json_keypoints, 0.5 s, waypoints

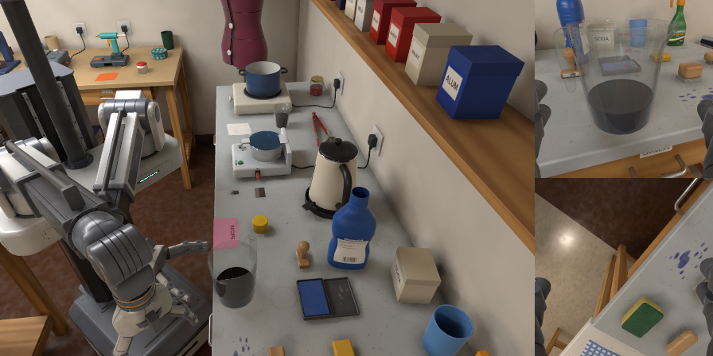R 687 -228 201, 0 0 -100, 9 100 0, 126, tips 0 -75 146, 12 74 147, -12 74 147. L 548 -28 86, 86 50 -13, 50 -87 -7, 126, tips 0 75 145, 12 -74 147, -12 -74 147. Camera 1040 -342 826, -50 60 -62, 78 63 -1
{"right": {"points": [686.8, -227.9, 321.3, 680.0, -301.0, 201.5, 693.4, -155.5, 201.0], "thumb": [0.0, -74.9, 145.6], "index": [11.5, 73.6, 146.7], "middle": [-11.5, 73.6, 146.7]}, "left": {"points": [445.7, -88.3, 101.9, 584.6, -91.3, 81.2, 512.1, 35.1, 91.7], "thumb": [0.0, 75.1, 145.5], "index": [11.5, -74.1, 146.5], "middle": [-11.5, -74.1, 146.5]}}

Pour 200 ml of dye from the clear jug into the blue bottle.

{"right": {"points": [687.1, -227.7, 321.2, 680.2, -300.8, 201.4, 693.4, -155.3, 201.0]}, "left": {"points": [445.8, -89.2, 93.3, 584.8, -91.7, 72.9, 510.4, 34.0, 73.3], "thumb": [0.0, 75.2, 145.4]}}
